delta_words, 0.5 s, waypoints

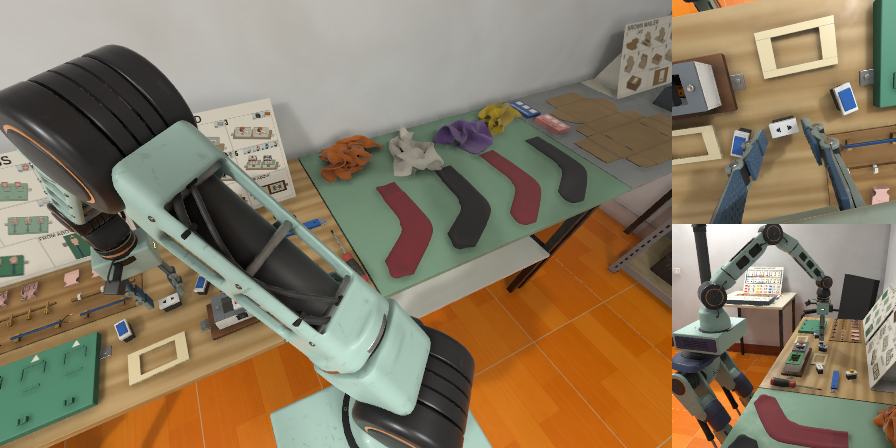R -396 627 330, 1 100 0, -86 0 -51, 56. Base. Camera 687, 0 76 65, 100 0 0

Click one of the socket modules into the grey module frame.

R down 15 away 2 cw 1
